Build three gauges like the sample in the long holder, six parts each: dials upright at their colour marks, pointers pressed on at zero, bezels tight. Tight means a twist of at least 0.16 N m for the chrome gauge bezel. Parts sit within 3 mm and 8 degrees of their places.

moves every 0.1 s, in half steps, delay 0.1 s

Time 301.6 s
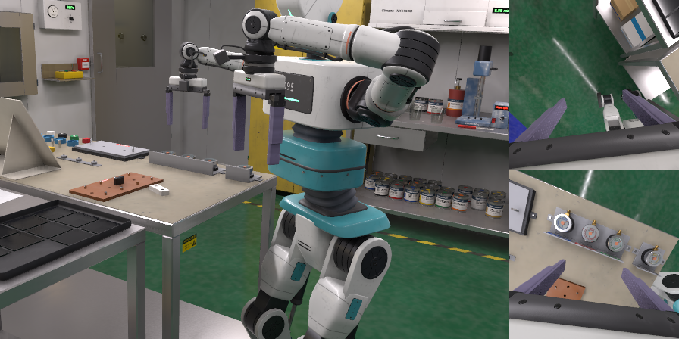C515 R442586717500600500596500471127e514531736 L503564517500600500447500585128e570508484

done
